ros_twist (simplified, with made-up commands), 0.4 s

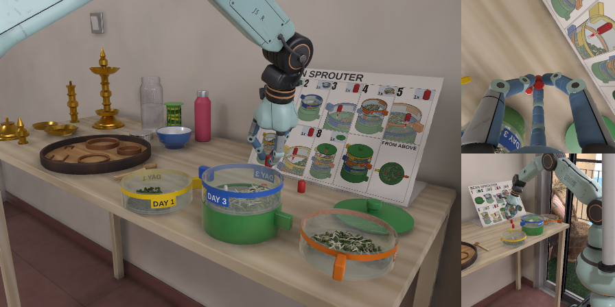R 624 -217 83, 27 17 -95, 11 -98 -15, 12, tips 0 -13 147, 13 7 147, -13 8 146. Base. Camera -176 -416 341, 90 33 -30, 35 -94 2

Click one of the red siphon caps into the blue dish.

twist: {linear: {x: -0.237, y: 0.052, z: 0.122}, angular: {x: -0.10, y: 0.06, z: 1.05}}
gripper: {position: 0.001}
thumb: {thumb_x: 0.000, thumb_y: 0.000, thumb_z: 0.000}
index: {index_x: 0.000, index_y: 0.000, index_z: 0.000}
middle: {middle_x: 0.000, middle_y: 0.000, middle_z: 0.000}
cmd_vel: {linear: {x: 0.000, y: 0.000}, angular: {z: 0.000}}
